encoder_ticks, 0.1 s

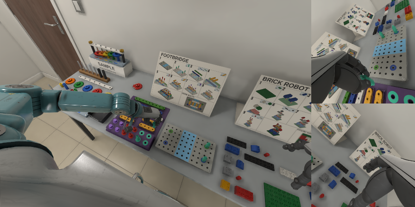R joints 89 81 -103 140 -139 64 -108, 382 -294 253, 0 0 -100, 100 0 0, 96, tips 15 -12 123, 21 106 124, 4 106 125. L joints 43 60 -74 116 42 -35 20, 400 186 118, 6 -5 -100, -70 71 -8, 6, tips 15 -38 124, 24 -59 125, 5 -59 125. Torso joints 398. Base. Camera 109 34 669, 58 28 -77, 43 -90 0
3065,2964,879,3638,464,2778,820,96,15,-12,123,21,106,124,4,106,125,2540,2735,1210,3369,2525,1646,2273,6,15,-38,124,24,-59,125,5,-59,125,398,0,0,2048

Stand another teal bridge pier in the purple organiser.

3065,2964,879,3638,464,2779,820,96,15,-12,123,21,106,124,4,106,125,2505,2842,1202,3403,2551,1726,2240,0,18,-66,111,21,-44,119,5,-46,118,398,0,0,2048
